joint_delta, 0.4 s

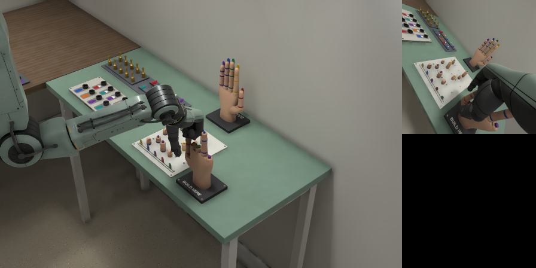R joints 7 -4 107 27 -76 -47, 518 51 118, 3 0 -100, 77 64 3, 27, tips 20 24 148, 20 88 150, 8 52 85, -14 48 79. Torso joints 761. Base. Camera 74 -1067 1066, 32 73 -60, 91 -41 0

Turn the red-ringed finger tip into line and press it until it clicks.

R501506527493455523499t500500500i500499500m500500510r500500500
